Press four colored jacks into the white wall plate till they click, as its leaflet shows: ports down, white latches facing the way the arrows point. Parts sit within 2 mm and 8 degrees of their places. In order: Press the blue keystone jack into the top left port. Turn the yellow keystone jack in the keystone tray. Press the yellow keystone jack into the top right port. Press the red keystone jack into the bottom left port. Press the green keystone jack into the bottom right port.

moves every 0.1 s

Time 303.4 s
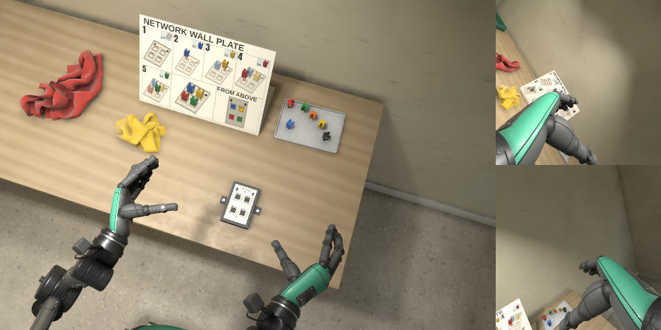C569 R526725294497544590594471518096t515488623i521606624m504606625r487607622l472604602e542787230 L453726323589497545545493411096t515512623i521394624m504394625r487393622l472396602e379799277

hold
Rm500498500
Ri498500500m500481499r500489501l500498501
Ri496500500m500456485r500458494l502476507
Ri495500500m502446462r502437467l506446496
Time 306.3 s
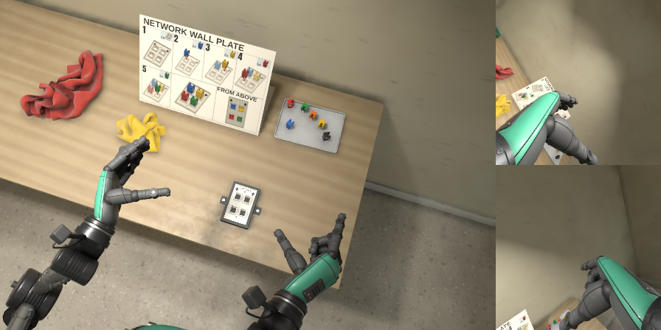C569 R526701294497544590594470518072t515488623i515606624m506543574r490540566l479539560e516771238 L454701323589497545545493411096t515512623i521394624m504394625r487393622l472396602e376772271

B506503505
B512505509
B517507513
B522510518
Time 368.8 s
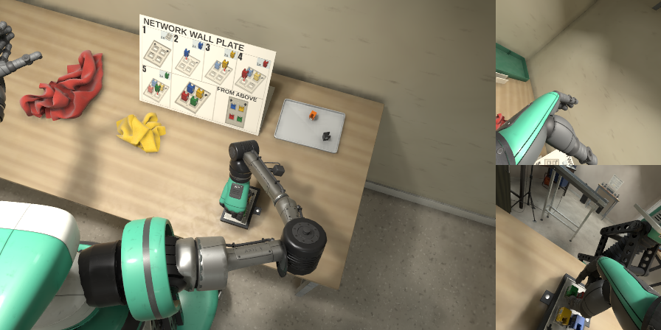C569 R495822335508600496471499404014t515526624i515568626m506543573r490540565l478539559e528741295 L378701393566497575575493434096t515512623i521394624m504394625r487393622l472396602e325772316

R495475496l501500501
R490470491e494414530
R485464484e488412523
R484462477501501500500e486428504
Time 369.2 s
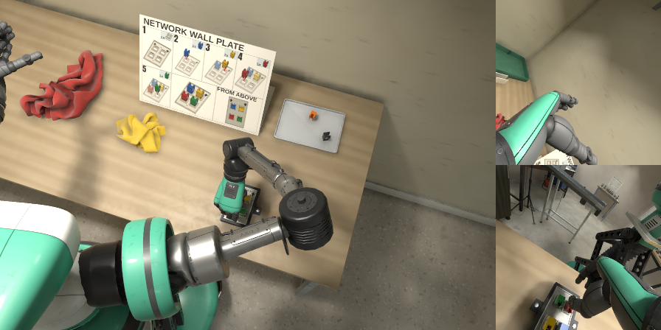C569 R491810330509600496471499404014t515526624i515568626m507543574r490540566l479539560e526712304 L378701393566497575575493434096t515512623i521394624m504394625r487393622l472396602e326772316

R481468473e488451493
R484476474e491465490
R487482479e493476492
R490487486
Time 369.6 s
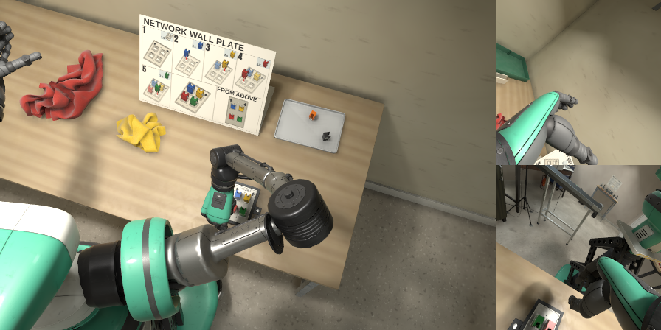C569 R485799320508600497471499404014t515526624i515568626m507543574r490540566l479539560e522695300 L378700393566497575575493434096t515512623i521394624m504394625r487393622l472396602e325771316

R493491491
R496496495
hold
hold
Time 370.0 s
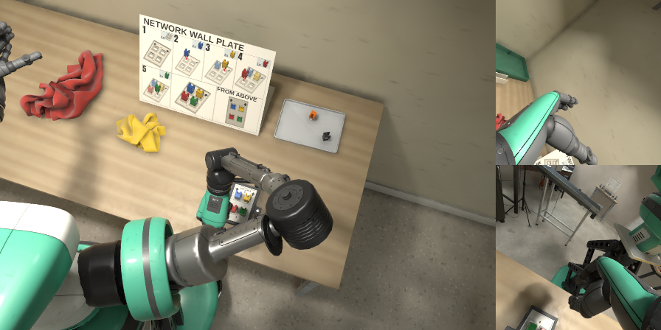C569 R483797318508600496471499404014t515526624i515568626m507543574r490540566l479539560e521693299 L378701393566497575575493434096t515512623i521394624m504394625r487393622l472396602e325771316

hold
hold
hold
hold
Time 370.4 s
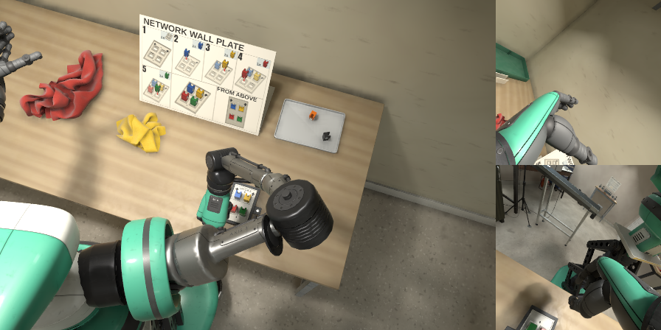C569 R483797318508600496471499404014t515526624i515568626m507543574r490540566l479539560e521693299 L378701393566497575575493434096t515512623i521394624m504394625r487393622l472396602e325771316

hold
hold
hold
hold
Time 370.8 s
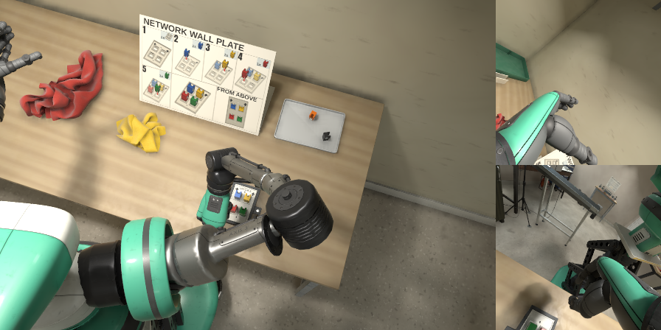C569 R483797318508600496471499404014t515526624i515568626m507543574r490540566l479539560e521693299 L378701393566497575575493434096t515512623i521394624m504394625r487393622l472396602e325771316

done
